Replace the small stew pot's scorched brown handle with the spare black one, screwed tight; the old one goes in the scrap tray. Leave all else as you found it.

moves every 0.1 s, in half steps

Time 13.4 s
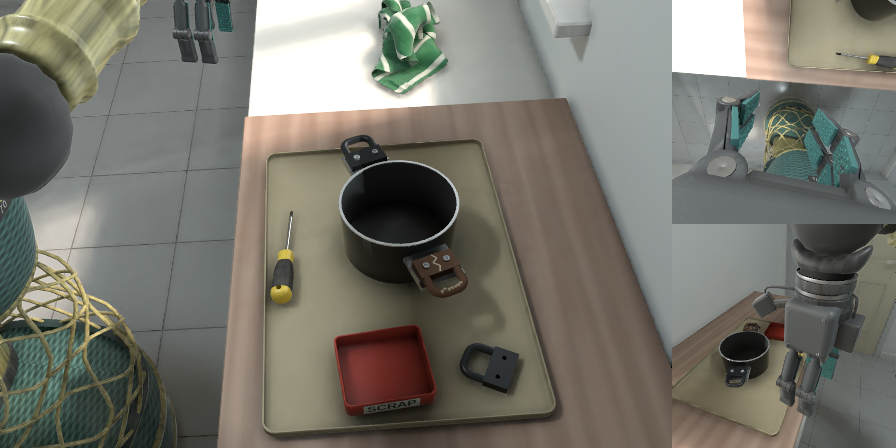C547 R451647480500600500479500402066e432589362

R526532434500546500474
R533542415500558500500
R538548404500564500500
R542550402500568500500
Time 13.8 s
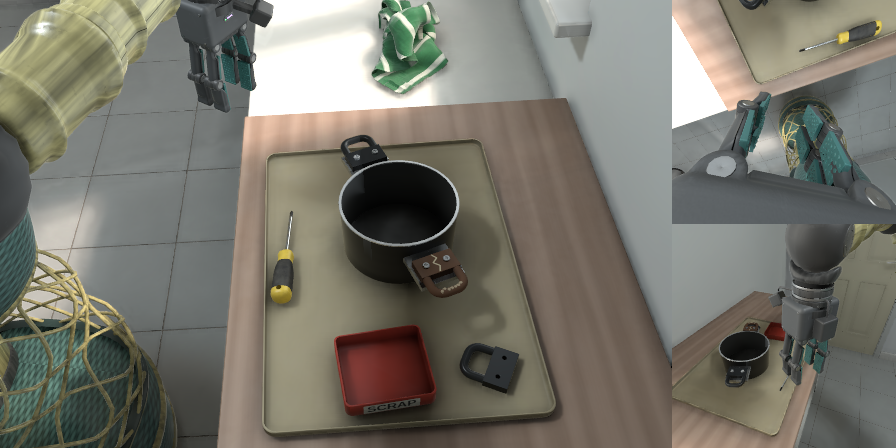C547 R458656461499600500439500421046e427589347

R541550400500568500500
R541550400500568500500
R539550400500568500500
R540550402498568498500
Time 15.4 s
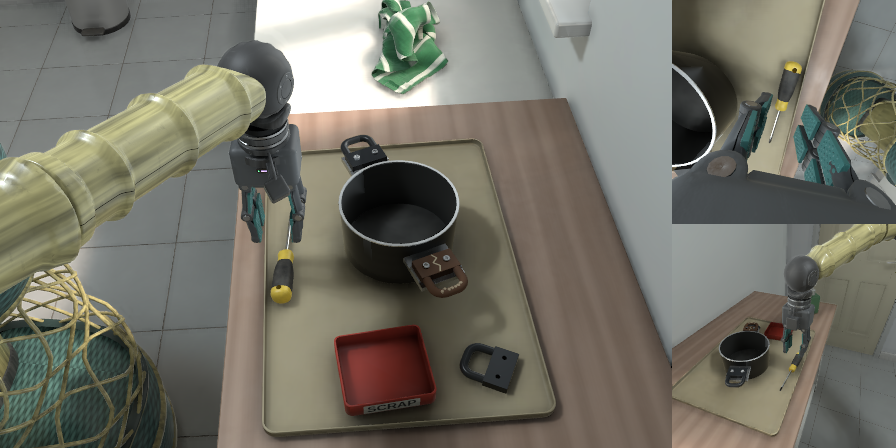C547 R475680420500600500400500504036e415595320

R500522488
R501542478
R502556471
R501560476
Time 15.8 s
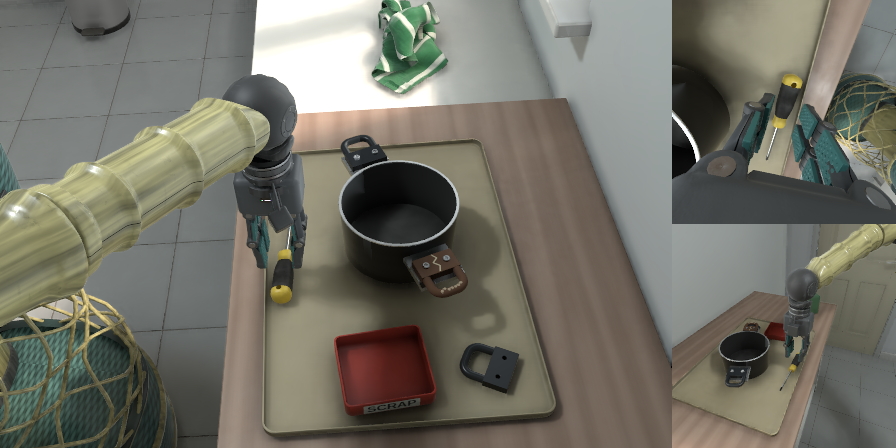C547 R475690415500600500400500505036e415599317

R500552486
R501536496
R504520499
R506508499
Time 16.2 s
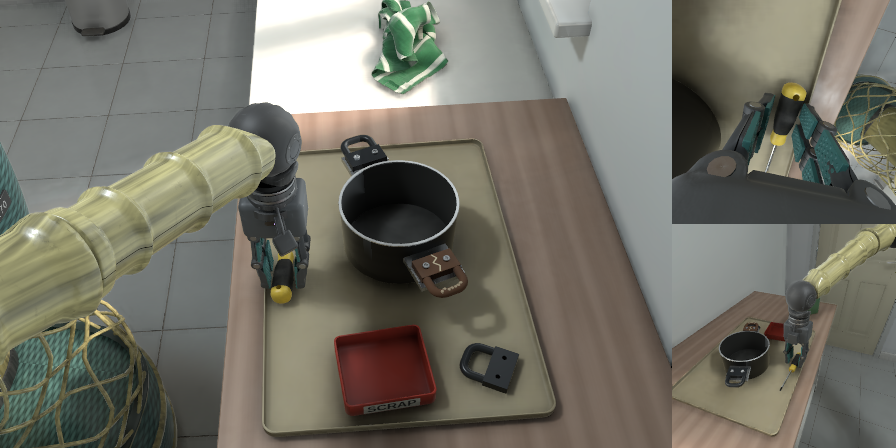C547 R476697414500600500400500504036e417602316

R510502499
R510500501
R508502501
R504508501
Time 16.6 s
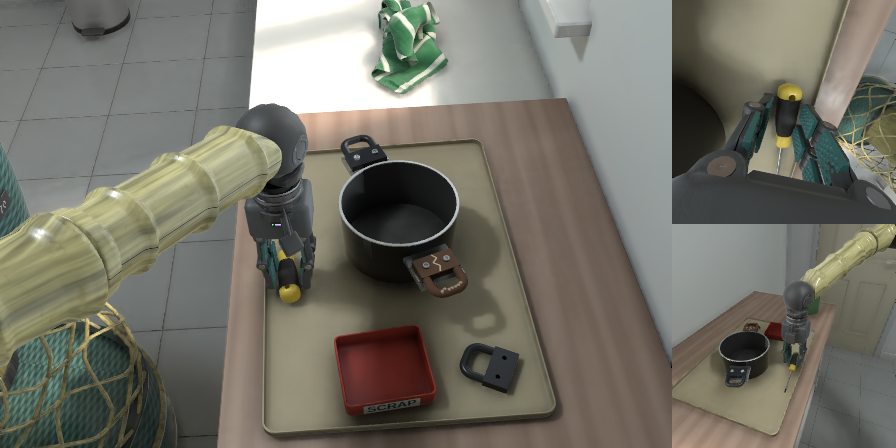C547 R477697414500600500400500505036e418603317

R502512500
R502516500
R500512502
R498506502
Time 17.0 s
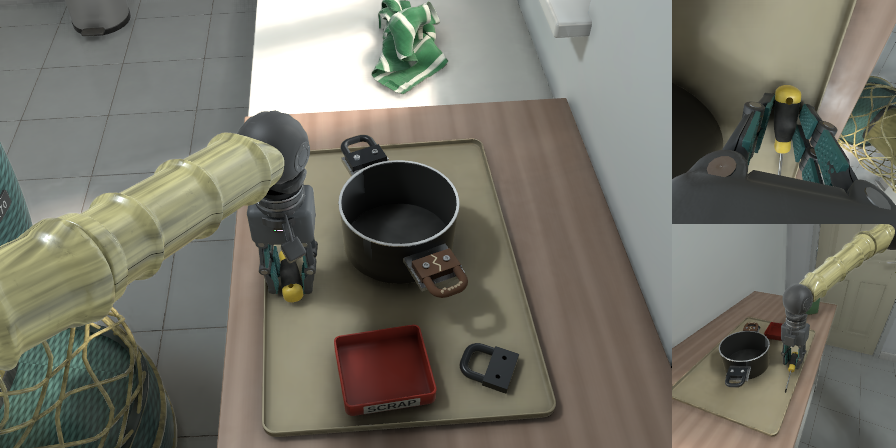C547 R478700414500600500400500504036e418604317

R500506500
R500506500
hold
hold
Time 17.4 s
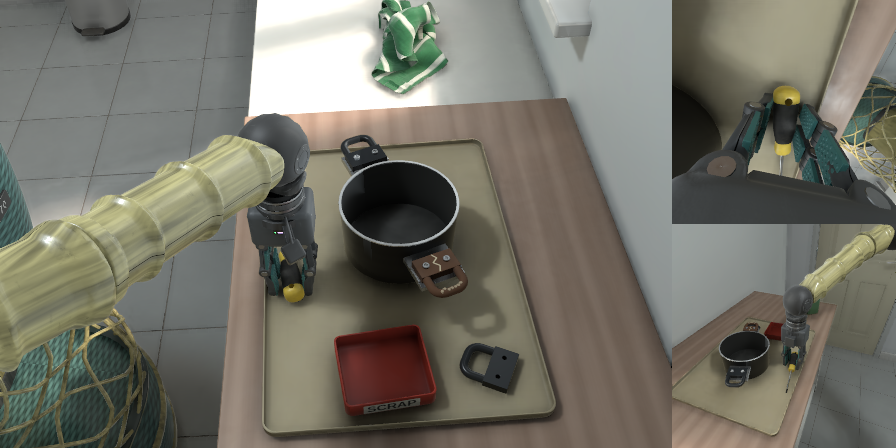C547 R478701414500600500400500504036e419604317

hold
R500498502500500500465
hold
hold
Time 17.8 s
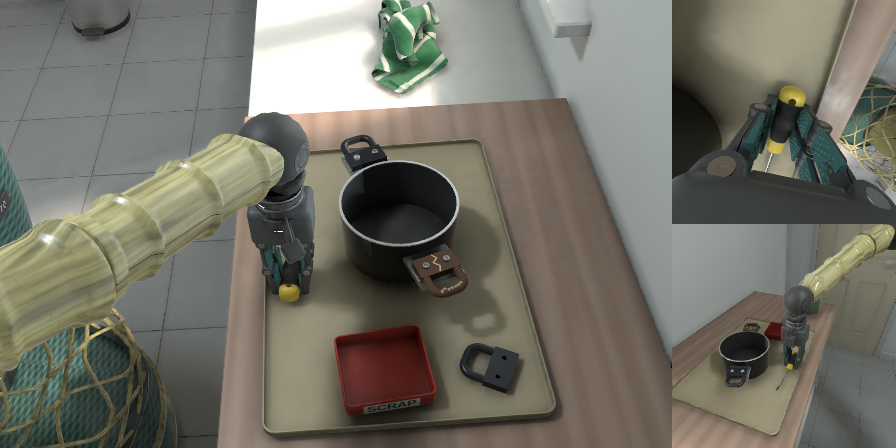C547 R478700414500600500400500504027e419604317

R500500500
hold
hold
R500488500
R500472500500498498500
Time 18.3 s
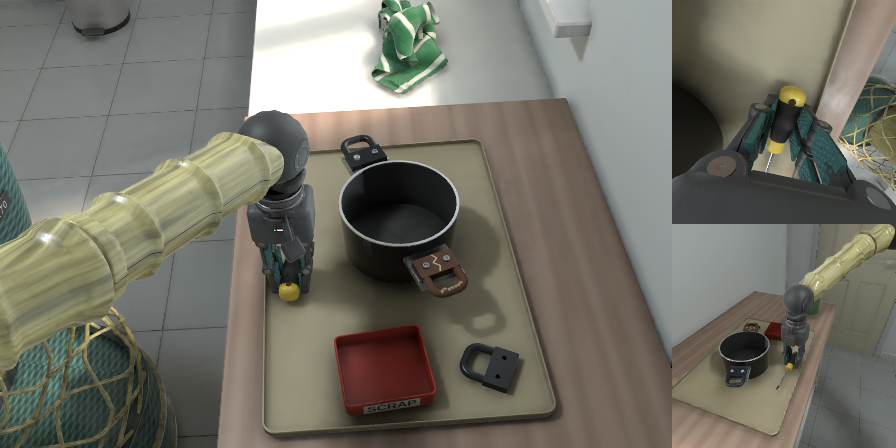C547 R478699414500600500400500504027e418604317

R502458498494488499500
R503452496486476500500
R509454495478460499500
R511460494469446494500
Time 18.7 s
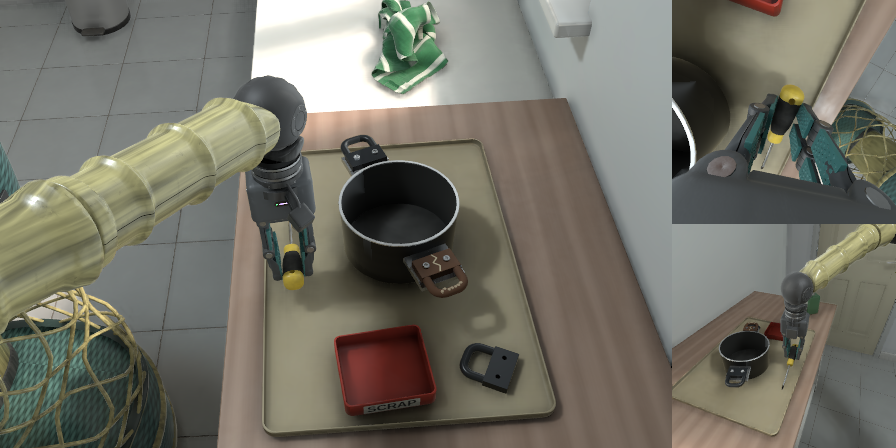C547 R479689413503599488402500481029e417598320

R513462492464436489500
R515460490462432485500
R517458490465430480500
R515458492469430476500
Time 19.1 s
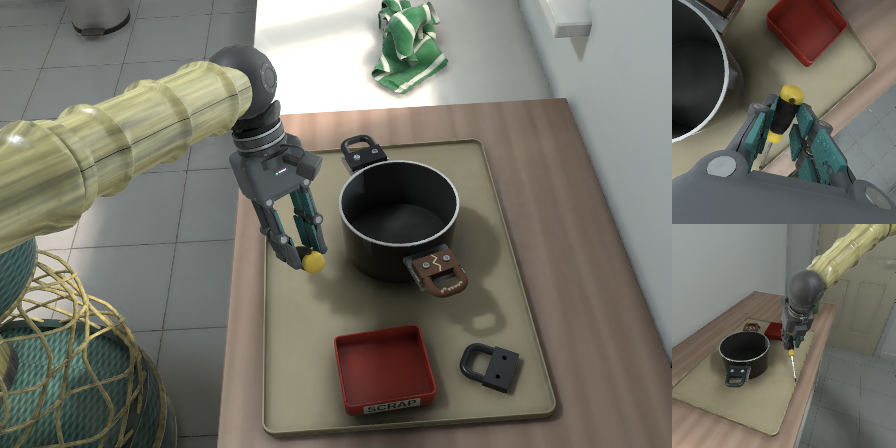C547 R483681411527591470424501435028e416589327

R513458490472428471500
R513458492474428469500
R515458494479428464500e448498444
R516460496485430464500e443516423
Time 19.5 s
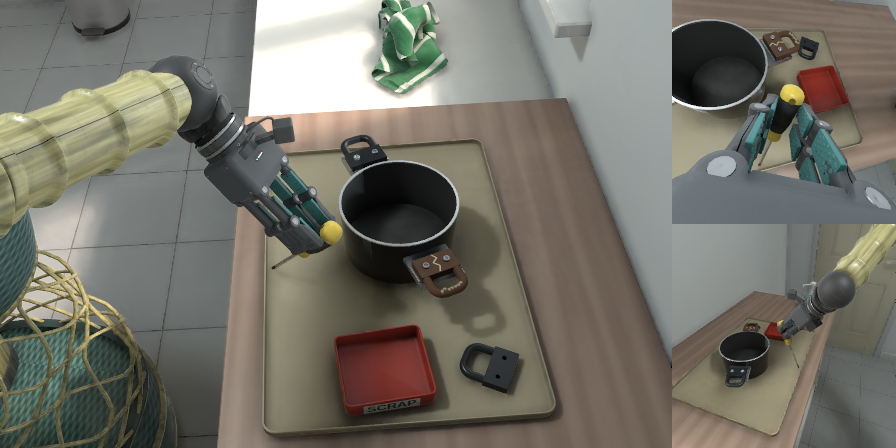C547 R486672409563575479468500405028e406585321

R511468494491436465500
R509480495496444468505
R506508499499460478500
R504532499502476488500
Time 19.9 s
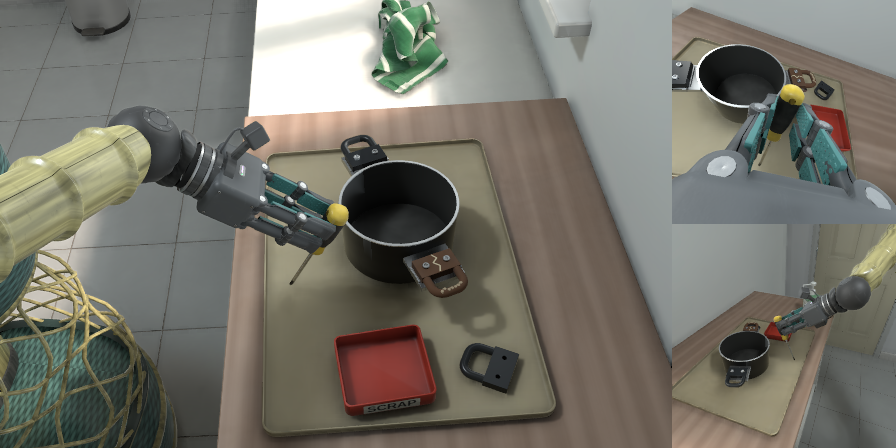C547 R488670408580560502503500400028e397592305

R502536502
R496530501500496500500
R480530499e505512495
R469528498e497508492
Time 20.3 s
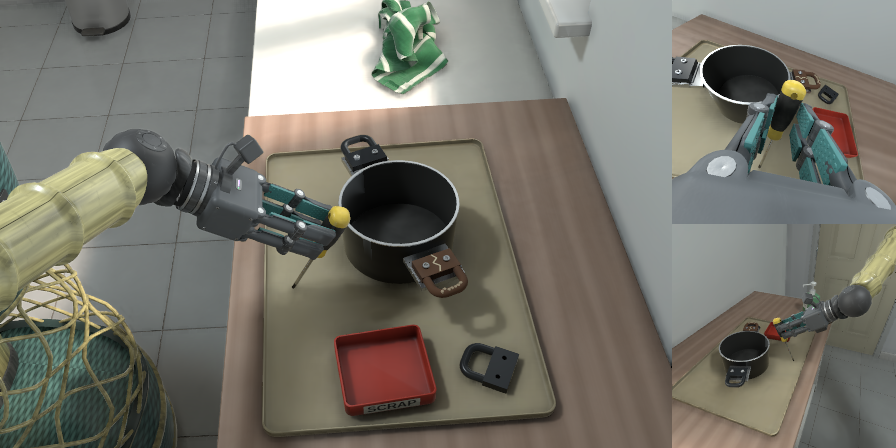C547 R487673408582556505506501400029e397597301

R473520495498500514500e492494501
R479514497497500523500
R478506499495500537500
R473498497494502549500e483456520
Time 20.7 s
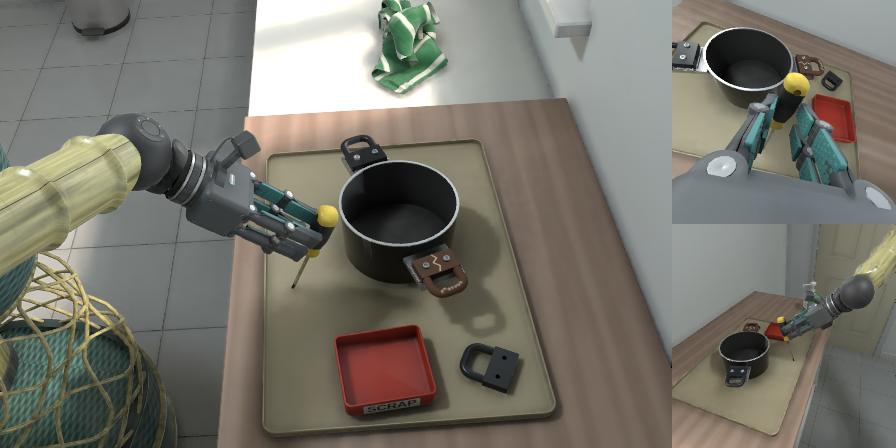C547 R482672408571570504506500400027e394593302

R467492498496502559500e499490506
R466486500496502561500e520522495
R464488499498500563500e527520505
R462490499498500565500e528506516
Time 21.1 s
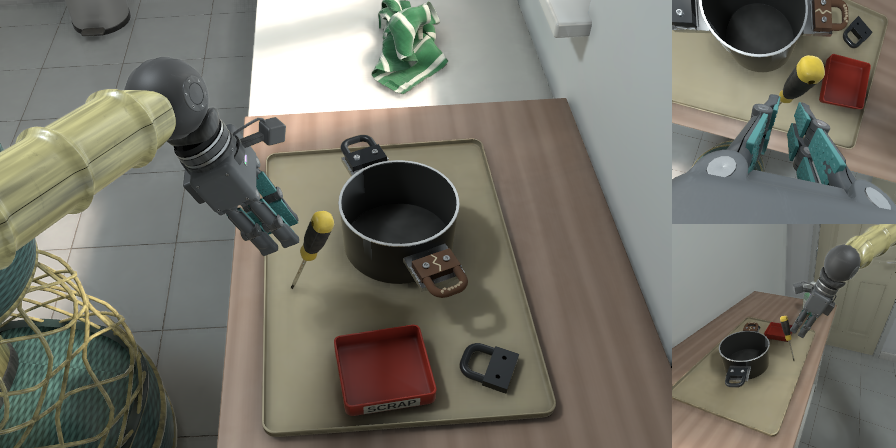C547 R475669407534594502506500400023e396594303

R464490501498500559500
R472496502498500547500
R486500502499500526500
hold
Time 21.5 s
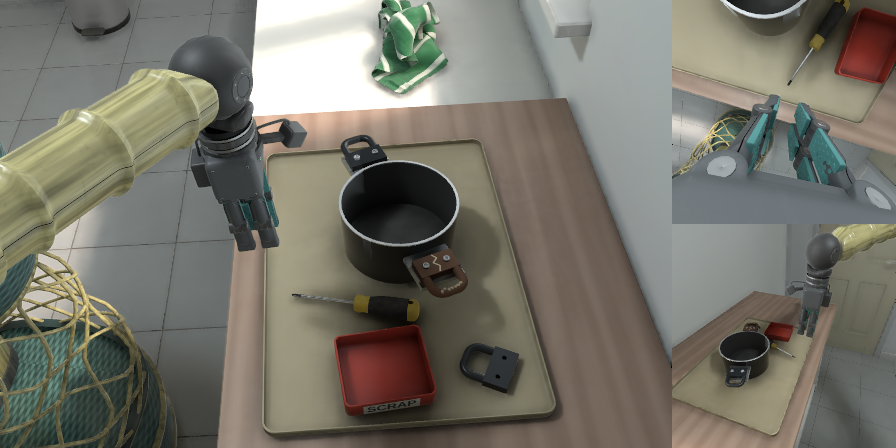C547 R470669407507600501506501400023e401595306

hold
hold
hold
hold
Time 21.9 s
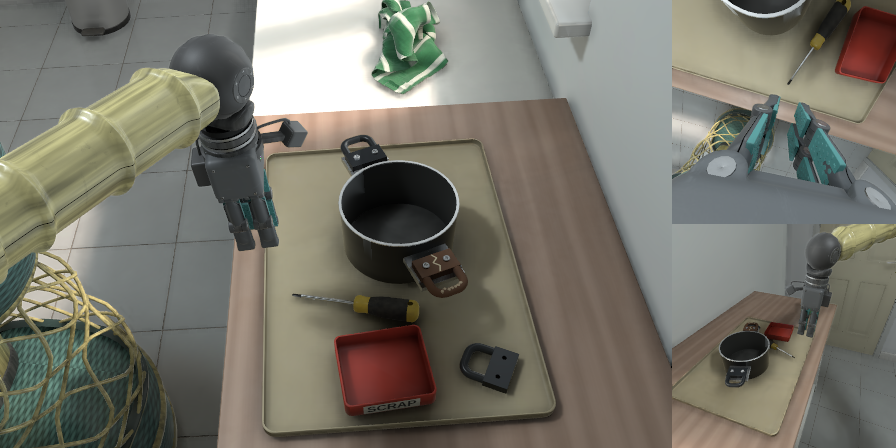C547 R470668407507600501506501400023e401595307

hold
R514504498500504500516
R531510494498508502500
R557518489499516504500
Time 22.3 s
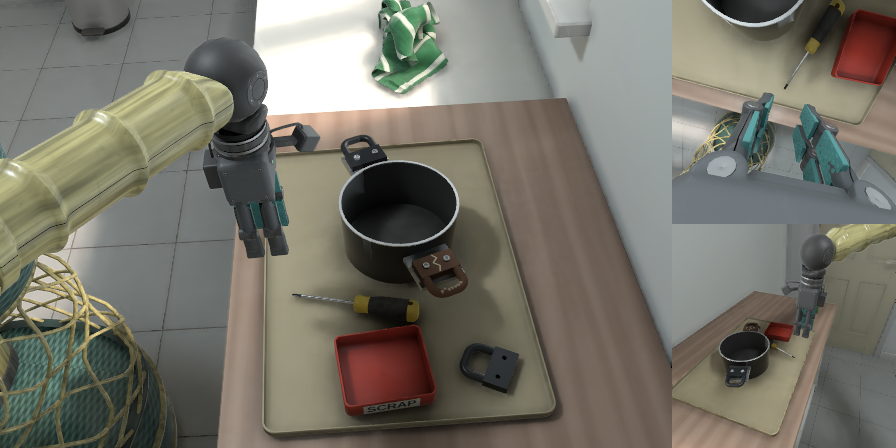C547 R475670406506600500502500400039e403595308

R583524485501524504500
R598530481501528506500
R602532479501528506500
R586528483501524504500
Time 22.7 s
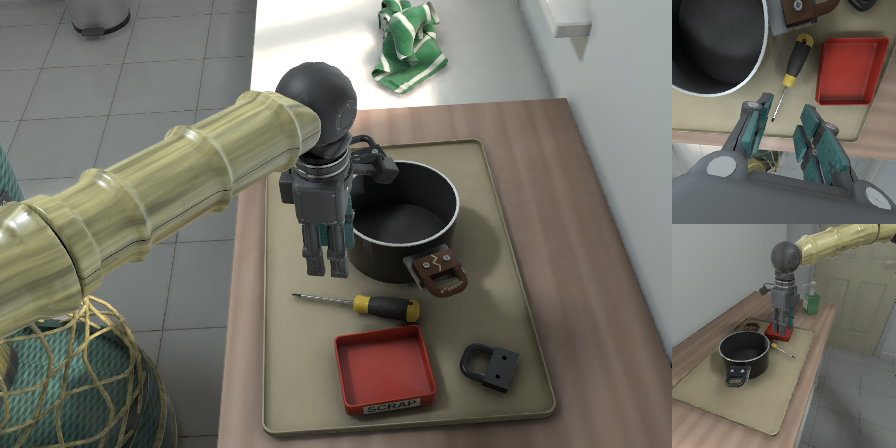C547 R496676402501600500482500402039e413599314

R563524488500518502500
R535522493500510500500
R514522498
R502512500500502498500
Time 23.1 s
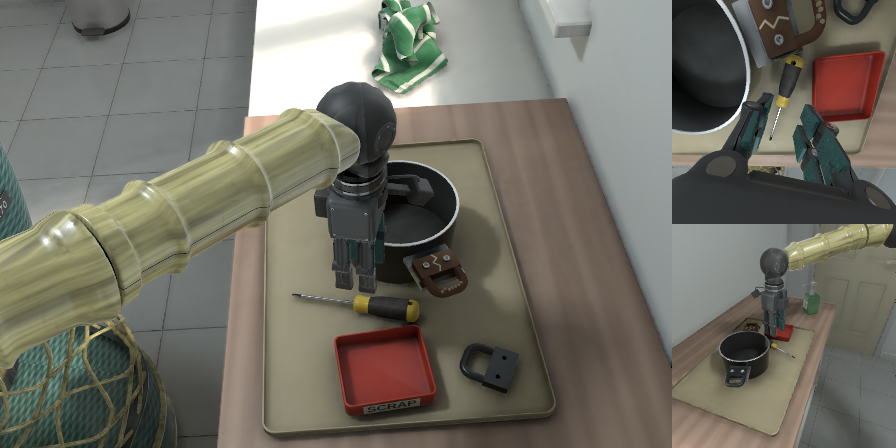C547 R502681401499600500475500403039e418602318

hold
R500498502
hold
hold
hold
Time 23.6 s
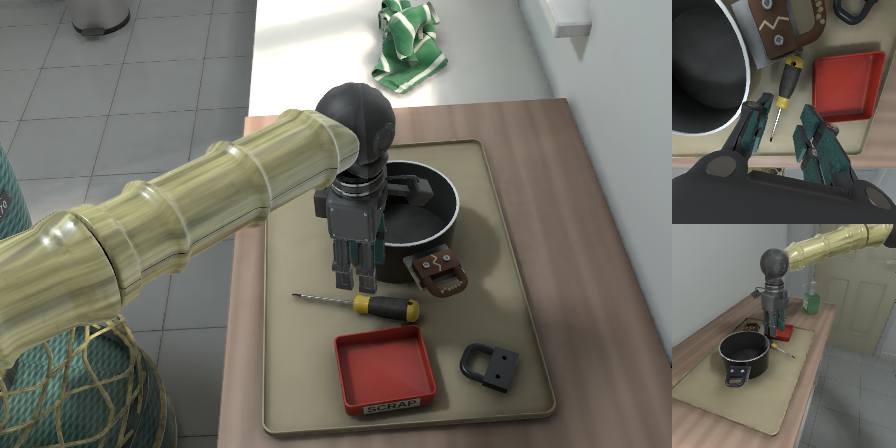C547 R502681401500600500475500403039e418602318

R494510503500500500493
R489522506
R485538506
R485546506500498500500
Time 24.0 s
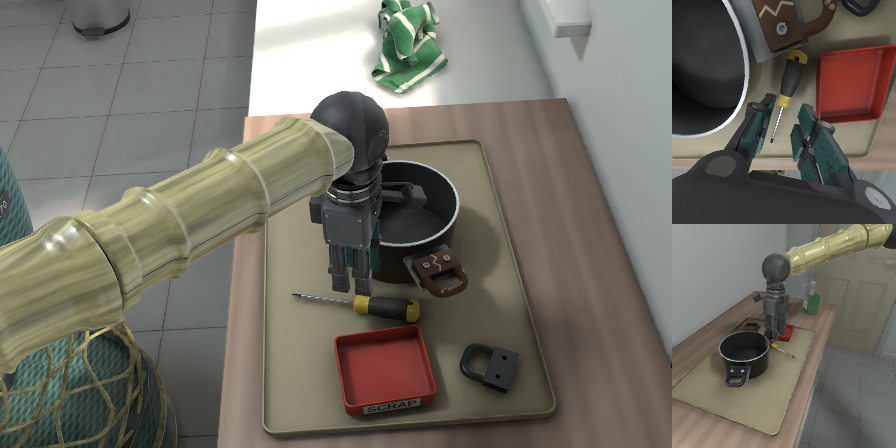C547 R500686402500600500475500403032e418604317

R491548505
R496546503
R500542500
R500538500
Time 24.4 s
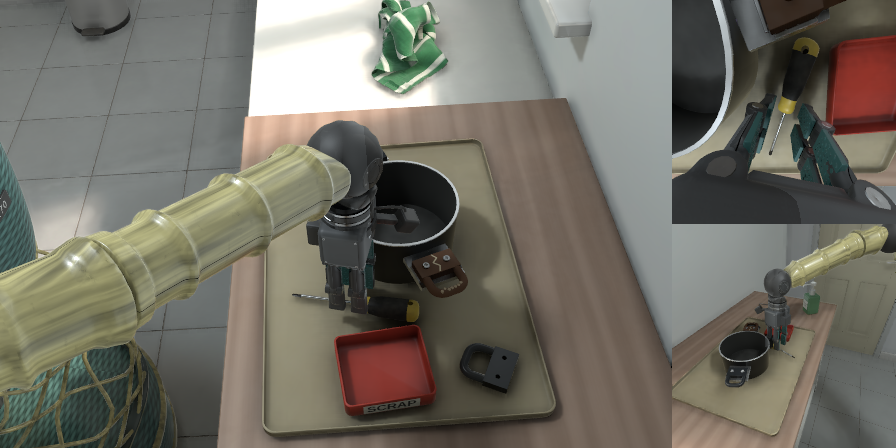C547 R499696402500600500476500403032e420608316

R500528500
R500516502
R500506500
hold
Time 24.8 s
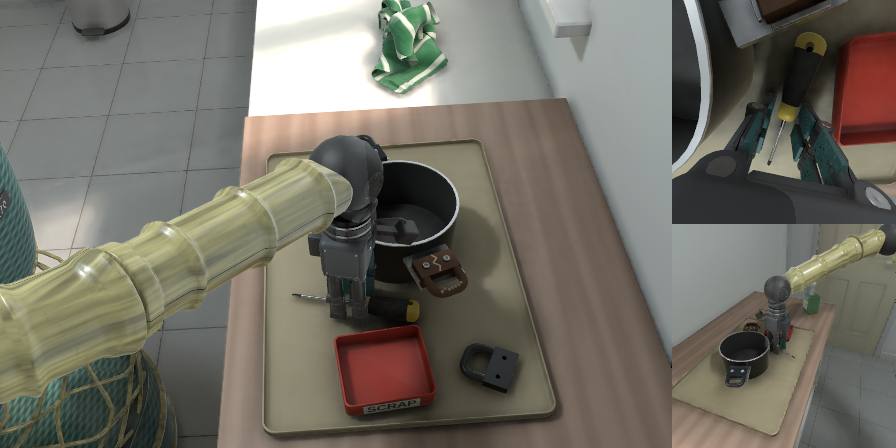C547 R499700402500600500476500403032e421609316

R500500500
R500500502500500500485
hold
hold
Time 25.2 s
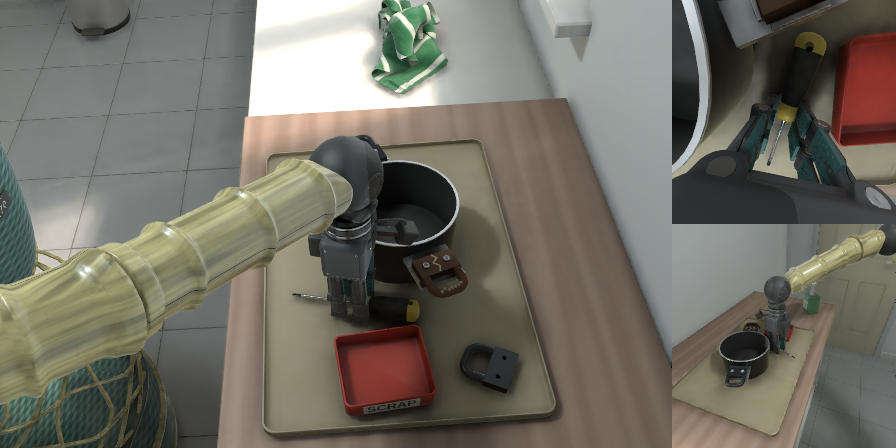C547 R499700402500600500476500403023e421609316

hold
hold
R500498500500500500493
R500498500500500500504
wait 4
R494500503500506500500
R487500506500512500500
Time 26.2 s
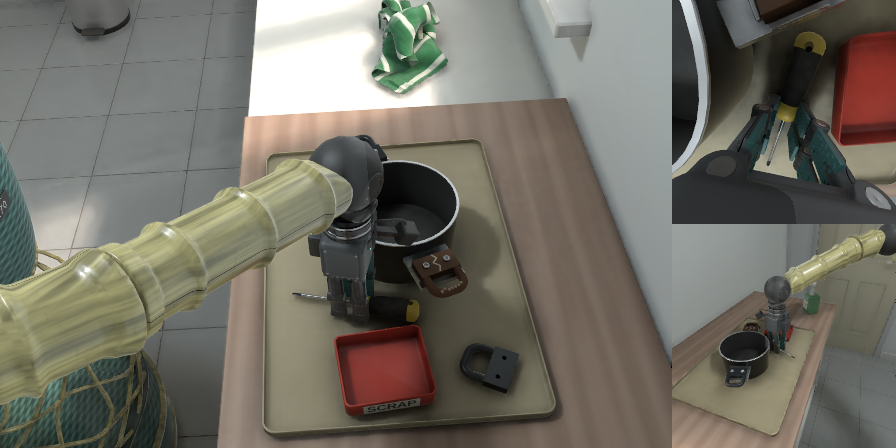C547 R499700402500600500474500403023e421609316

R477498511500520500500
R470498516500530500500
R466498519500534500500
R466498519500532500500
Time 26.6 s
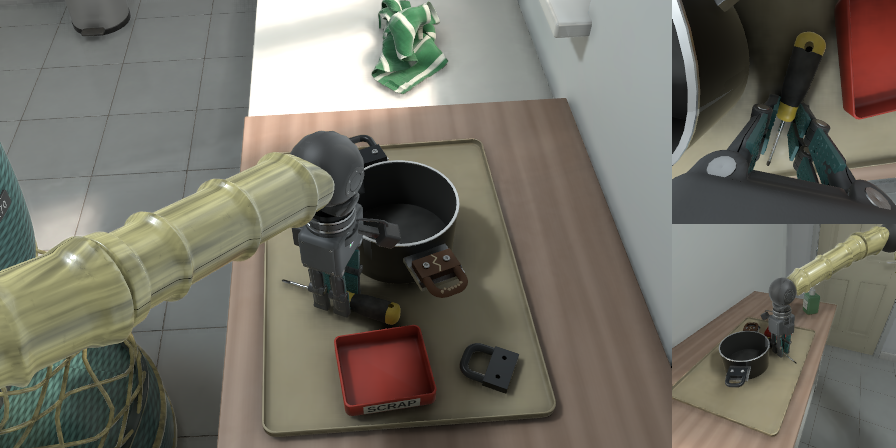C547 R493700405500600500455500411023e420606317

R476498513500524500500
R485500510500516500515
R493500505
hold
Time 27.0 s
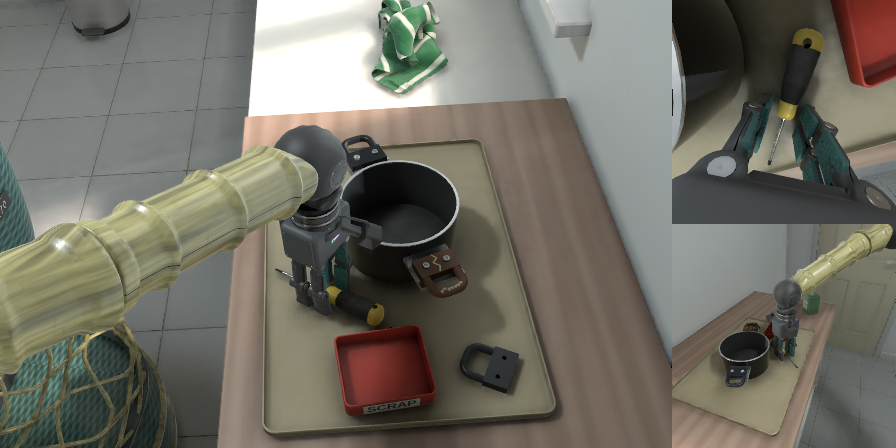C547 R489700407501600500444500417038e419603318

hold
R502500500
R506500497
R511500494e501496504
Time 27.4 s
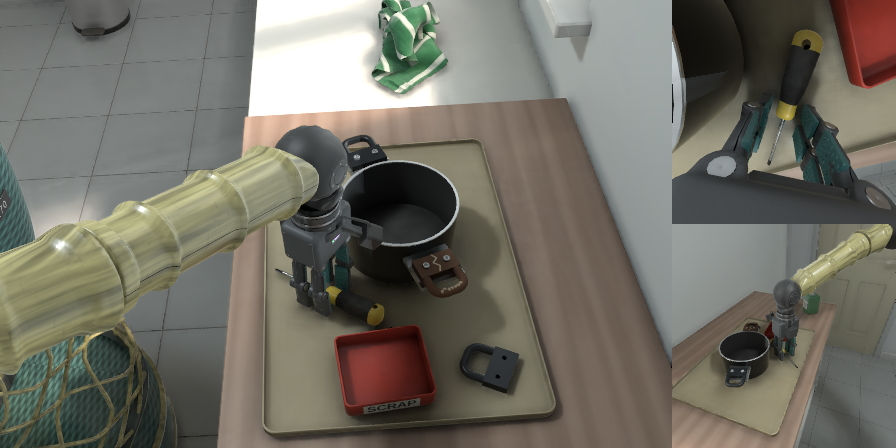C547 R490700407500600500444500417038e419604318

R521502487
R530500480
R533502477
R531502478
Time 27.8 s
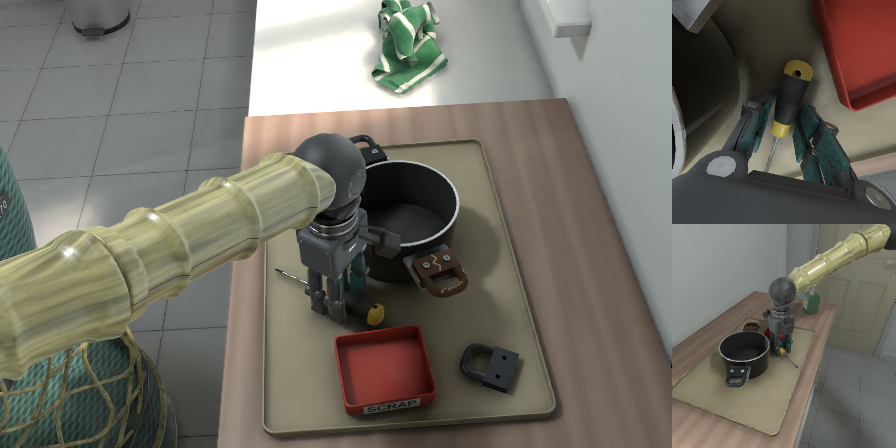C547 R496700403500600500444500417038e419605318

R522500485
R515498490
hold
R502500500
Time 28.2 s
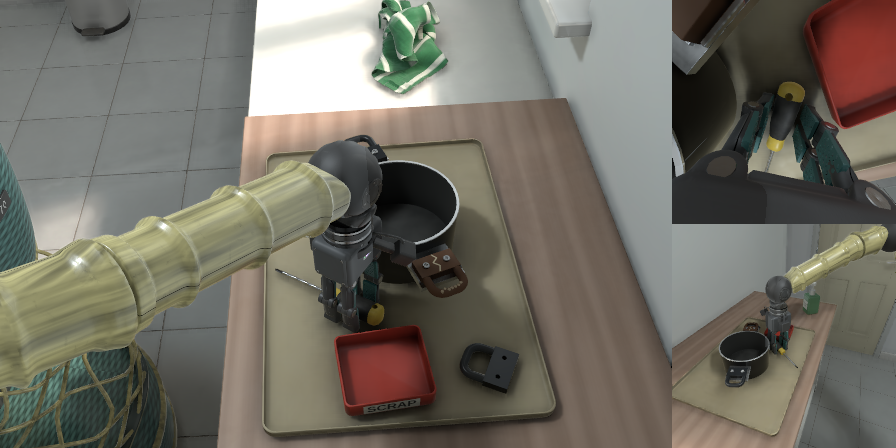C547 R499701401500600500444500417038e420606317

hold
hold
R502498500
R504500499500498500462
R504500501
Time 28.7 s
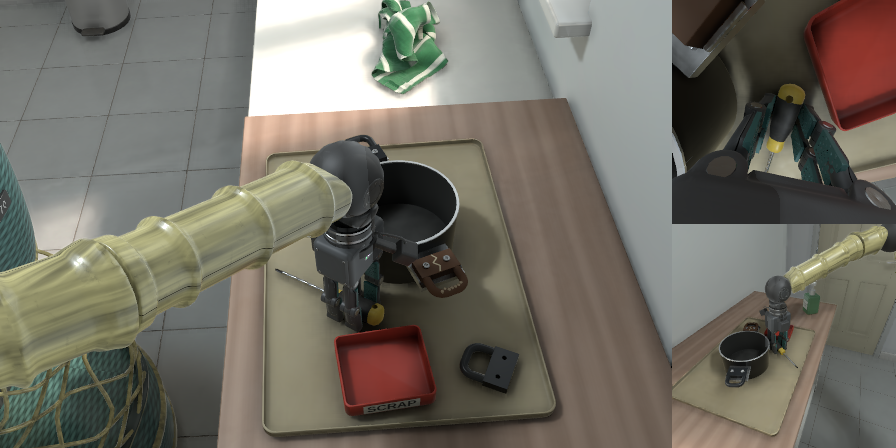C547 R500701401500600500445500417028e420606317

hold
hold
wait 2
R500484500498498500500
R498468500498498498500
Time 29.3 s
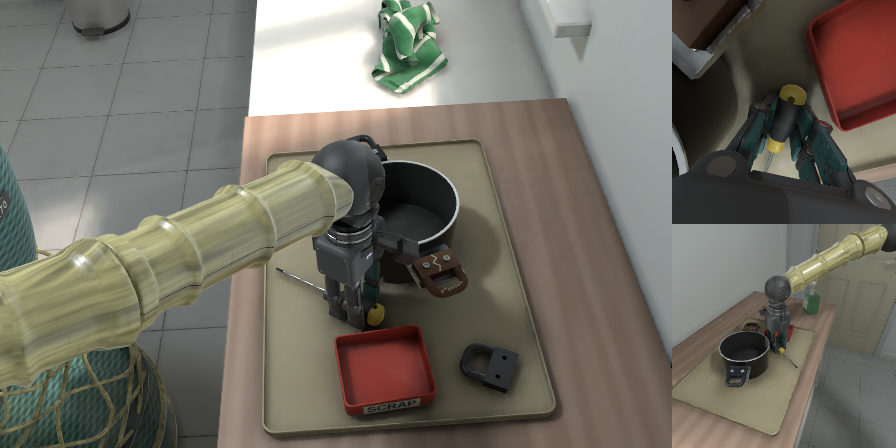C547 R500700400500600500445500416028e420606318

R494450501492492489500
R490440499487482478500
R482432500481470462500
R476430501477460447500
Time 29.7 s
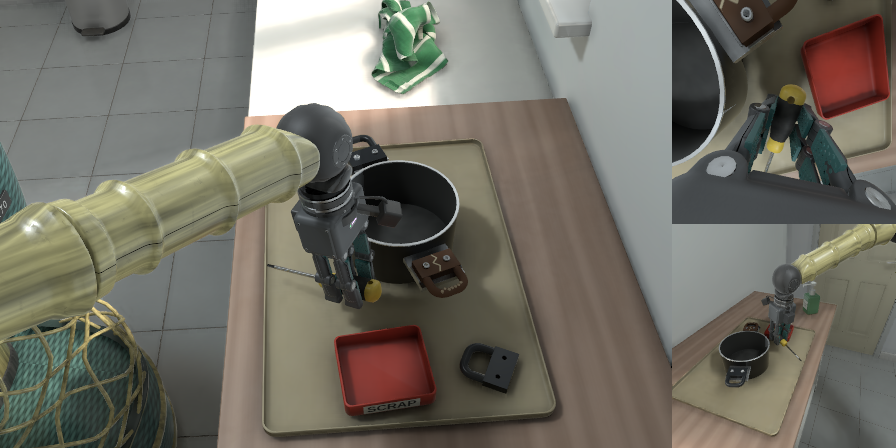C547 R498687400518598492457500410028e413596317

R472428500478454436500
R470428502481454434500
R470434502488456437500e420490440
R474448503494458442505e432520430
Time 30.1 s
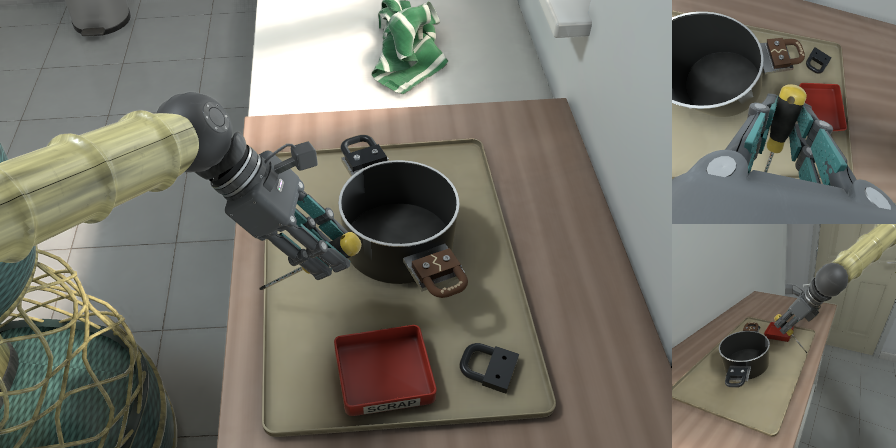C547 R492672401564576493489500401028e395587308

R482484502499470458500e462538440
R490518501501482474500
R498532502500492488500
R496528503
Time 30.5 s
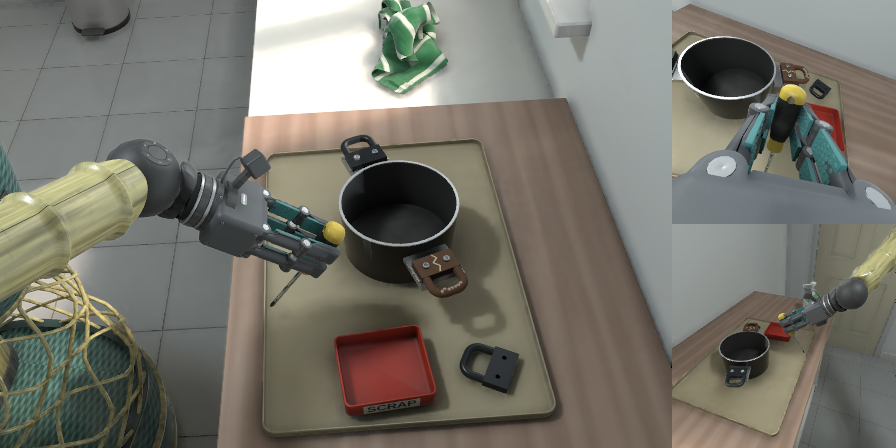C547 R489673401580559504506500400028e391595299

R484516500
R474506499
R477498497499500506500
R486494498498500516500
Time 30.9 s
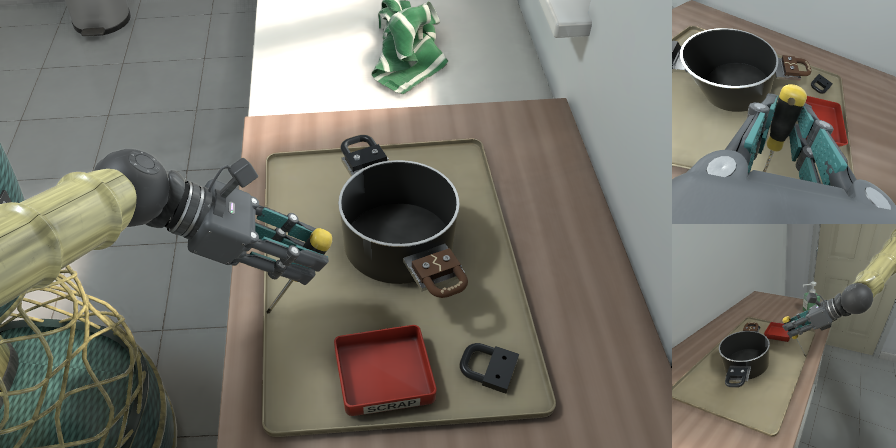C547 R485675400580560504505500400028e390595298

R484488500498500531500e480462515
R478482499497500541500e483470510
R471478498496500549500e500502498
R469478498497502555500e519528491
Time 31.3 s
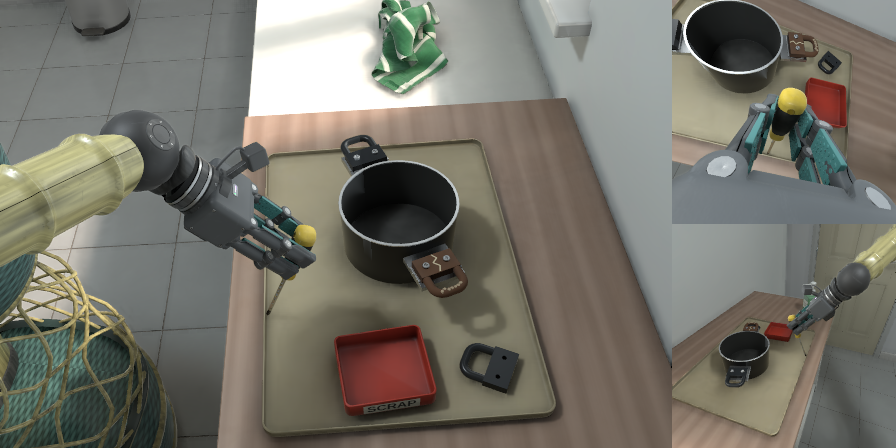C547 R480672400560580503506499400028e387591299

R467482498498502561500e521508509
R464486499496500563500e524486529
R464490503496500559500
R470496502497500551500
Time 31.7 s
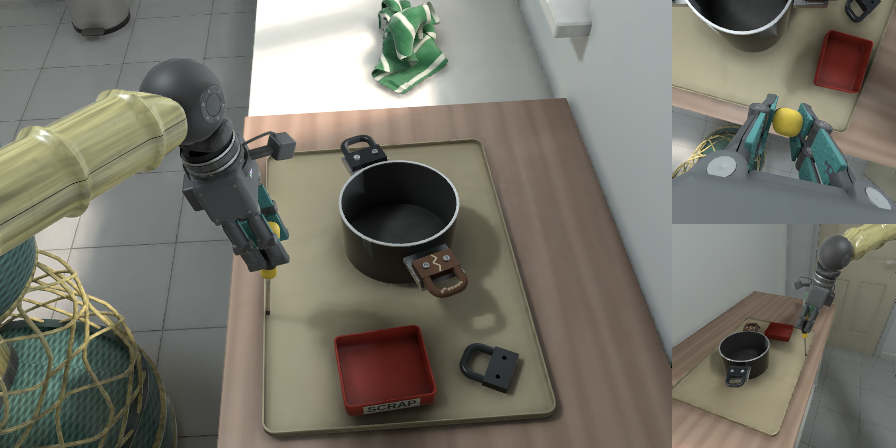C547 R472668400520598501505500400028e392591303

R480502499499500536500
R488504498499500522500
R494504499498500512500
R498504500499500506500
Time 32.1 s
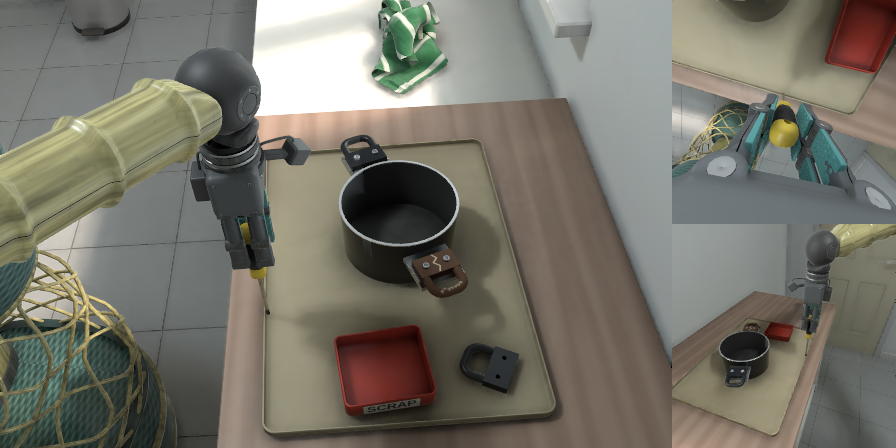C547 R469668400501600500506500400028e396591306

hold
hold
hold
R502492500500502500490
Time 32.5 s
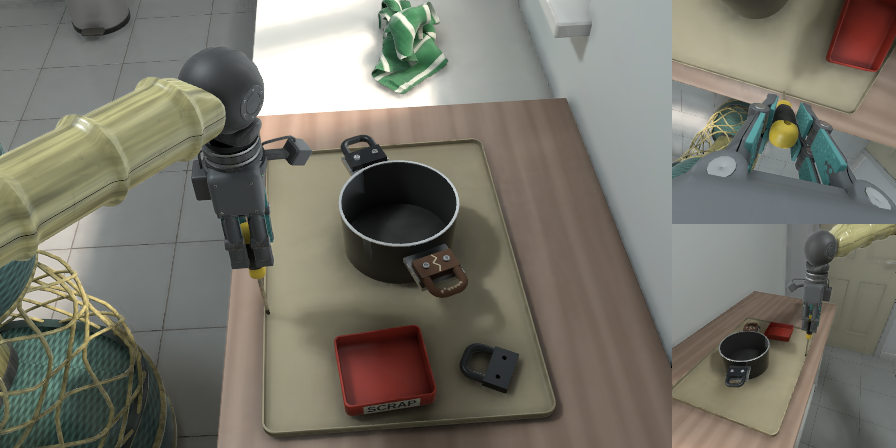C547 R469668400500600500506500400027e397591306

R502478500500506500500
R508472499500524500500
R516474500500544498500
R525480503500568498500
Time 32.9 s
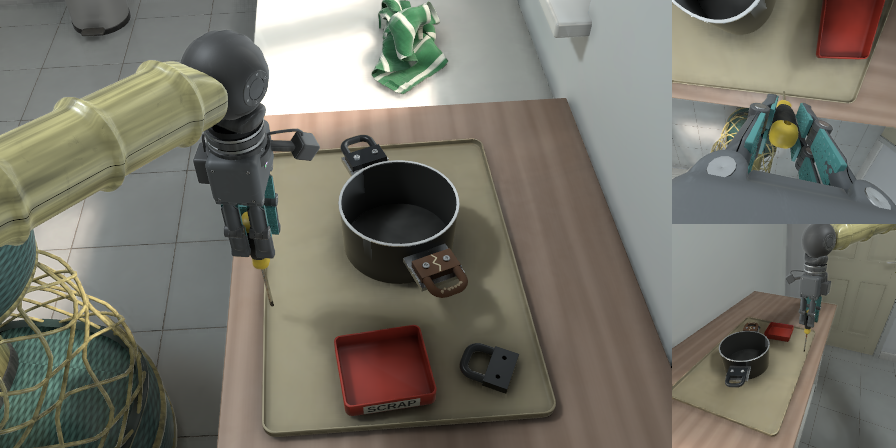C547 R472663400500600500482500402027e396588308

R531482502498586500500
R533480502500596500500e496452543
R533482504500600498500e494448547
R533480504500600498500e494452549
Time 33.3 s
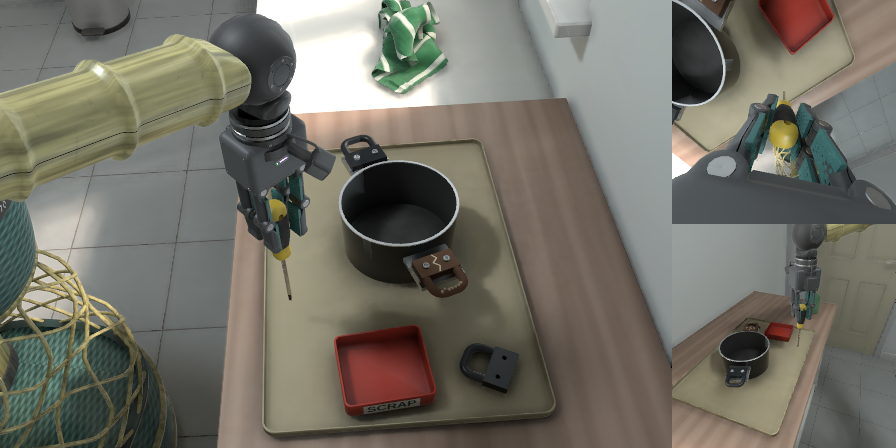C547 R479659400500600500421500439027e395579316

R535480504500600498500e495454551
R534482502500602498500e495454555
R533482502500602498500e495454557
R533480502500600498500e494456561
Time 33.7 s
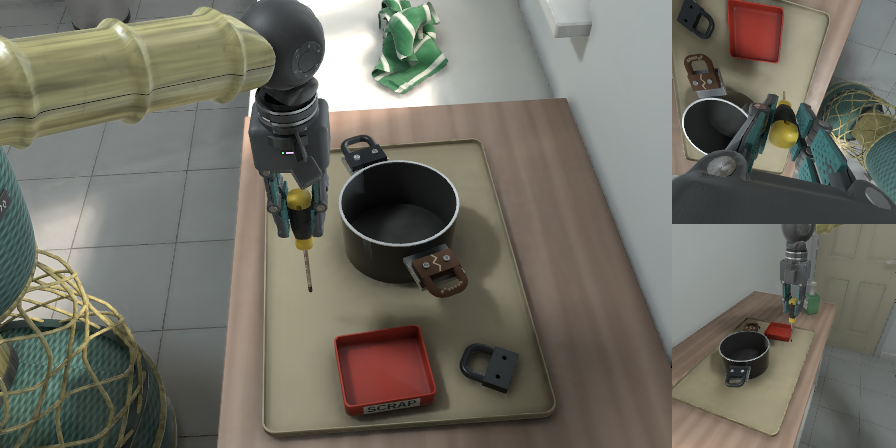C547 R486655401500600500401500512027e394569328

R535482504500600498500e494458565
R535482504500600500500e497460569
R533480502500602500500e497460573
R533480502500602498500e496462575
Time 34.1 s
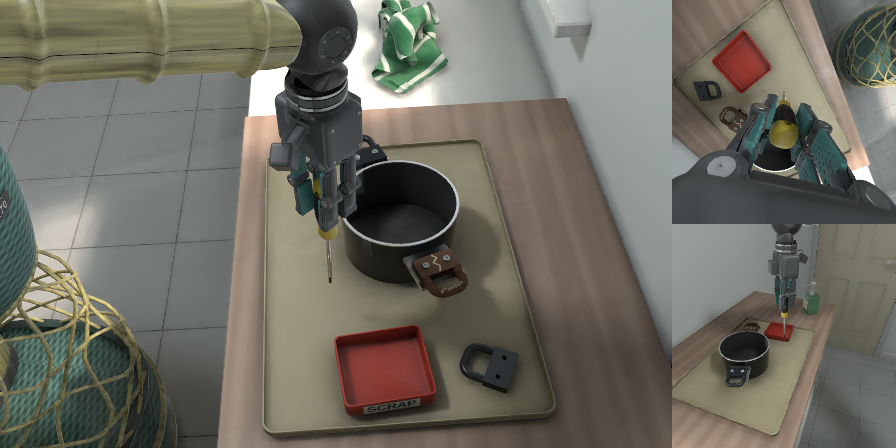C547 R494651401499600500437500577027e393560343

R533482502500600498500e498466579
R535482504500600498500
R535482504500602498500
R533480502498600498500e503478586
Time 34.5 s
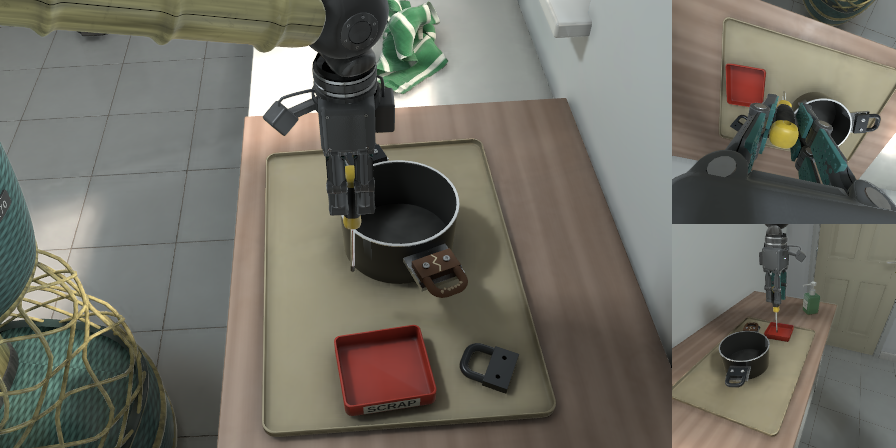C547 R501647402500600500508500600027e393554360

R533480502500600500500e505482588
R535482504500600498500e511494565
R534482502500600498500e518506532
R532482500500602500500e522512511
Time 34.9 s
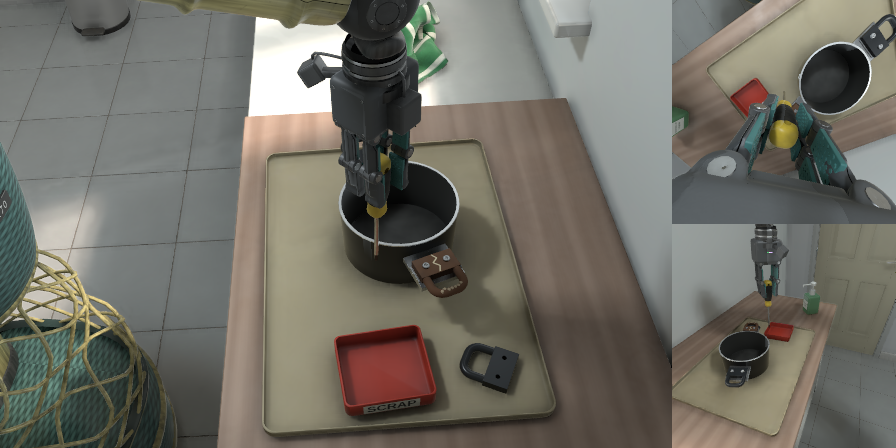C547 R509643402500600500575500567027e396552373

R533482502500602500500e525514505
R535484504500600498500e525514505
R535482504500600498500e525514507
R533482502500602498500e525516507
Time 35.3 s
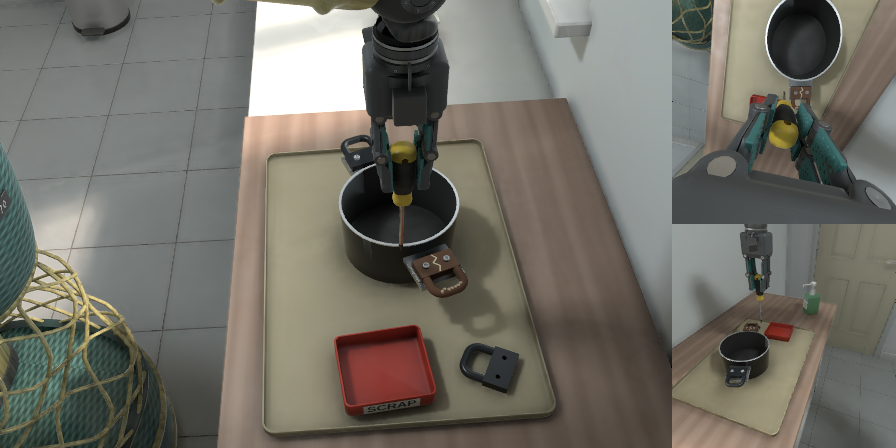C547 R516639403500600500600500496027e401555375

R533484504500602498500e525518505
R531488504500594500500e529524488
R529498502502582500500e532528470
R520522499502558498500e528526464
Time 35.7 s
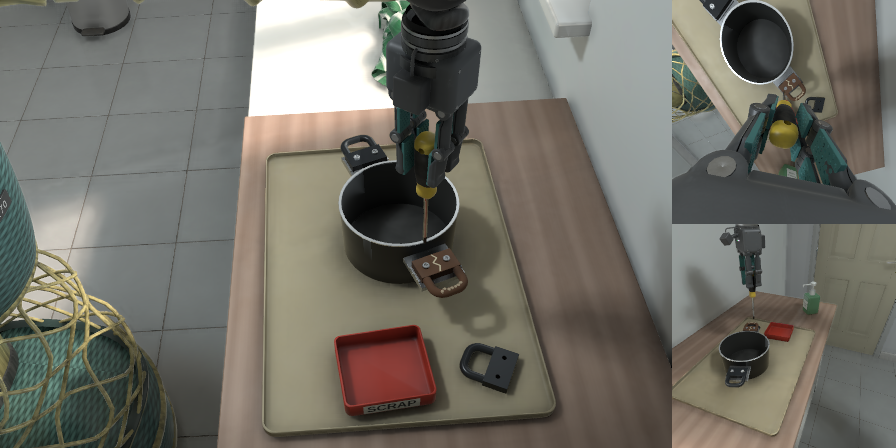C547 R523638403500600500577500436027e408560373

R510542501500534498500e522524469
R503540504500516500500e517520476
R500528502e512514480
R500514500e504506487
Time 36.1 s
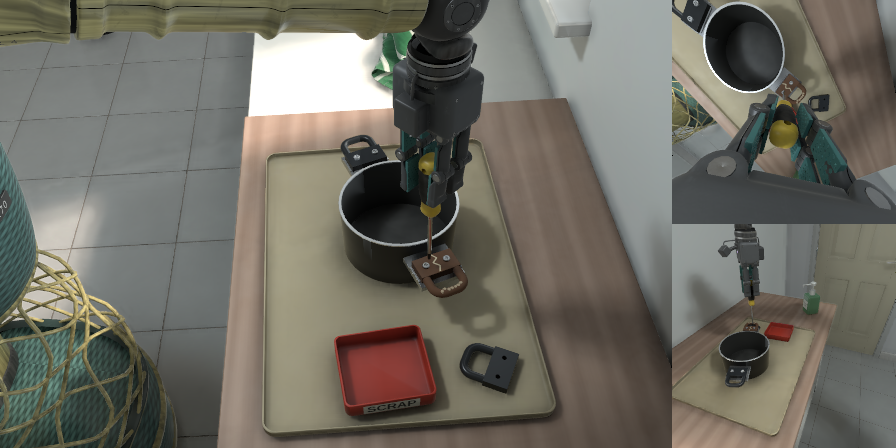C547 R524646403500600500569500428027e411565367

hold
hold
hold
hold
R496502497
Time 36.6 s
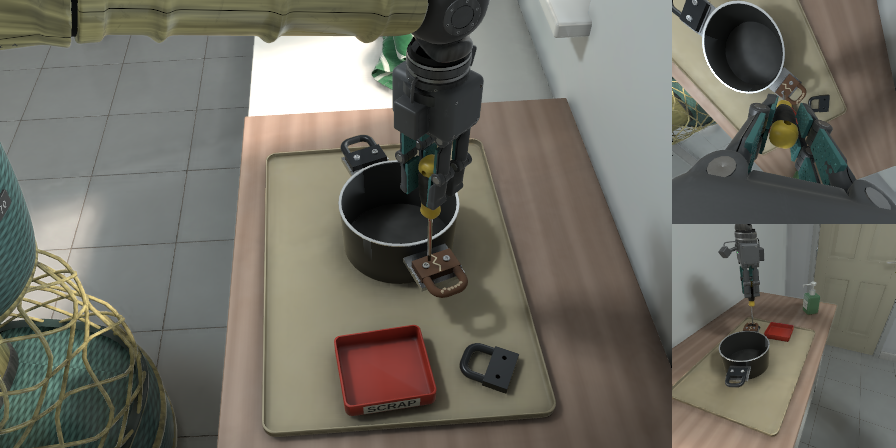C547 R524646403500600500569500428027e412565366

R491504495
hold
R496500499
R500506500500492500500
